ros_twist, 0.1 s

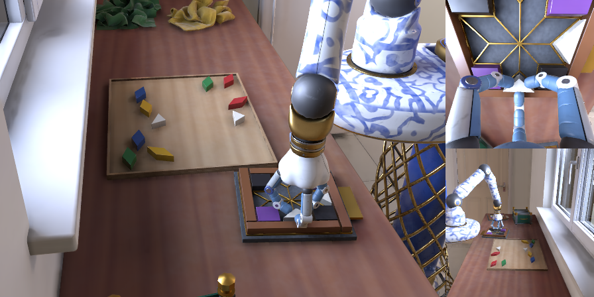R 348 327 28, 0 0 -100, -80 59 0, 20, tips 0 -19 132, 15 9 133, -15 8 132. Base. Camera 640 1050 667, -17 -82 -54, -98 18 3

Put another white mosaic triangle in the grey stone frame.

twist: {linear: {x: 0.000, y: 0.000, z: 0.000}, angular: {x: 0.00, y: 0.00, z: 0.00}}
gripper: {position: 0.005}
thumb: {thumb_x: 0.000, thumb_y: 0.000, thumb_z: 0.000}
index: {index_x: 0.000, index_y: 0.000, index_z: 0.000}
middle: {middle_x: 0.000, middle_y: 0.000, middle_z: 0.000}
cmd_vel: {linear: {x: 0.000, y: 0.000}, angular: {z: 0.00}}
